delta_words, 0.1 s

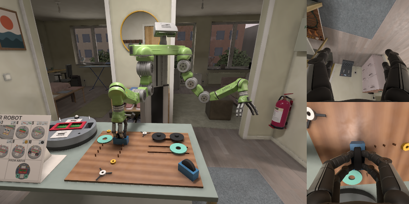R -191 437 745, 0 100 0, -15 0 -99, 12, tips 19 -14 146, 18 14 147, -18 14 146, -18 -14 146. L 732 472 1090, 9 90 -43, 98 0 20, 126, tips 18 74 147, 18 -74 147, -18 -74 147, -18 74 147. Base. Camera 506, 0 31 95, 100 1 0

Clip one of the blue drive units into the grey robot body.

R left 12 up 38 near 2 ccw 1 close 12t500516493i500476489m500478490r500522490 L right 0 B500500500
